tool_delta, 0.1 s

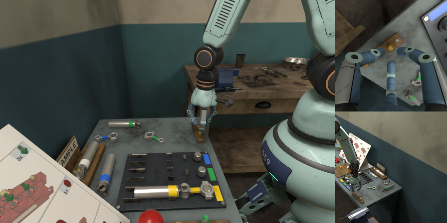R 124 364 561, -2 100 0, -91 -1 -41, 27, tips 0 -21 147, 19 11 146, -18 11 147. Base. Camera 432, 0 48 88, 100 1 0

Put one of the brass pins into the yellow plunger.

R499498506501499500501t500500500i500500500m500500500
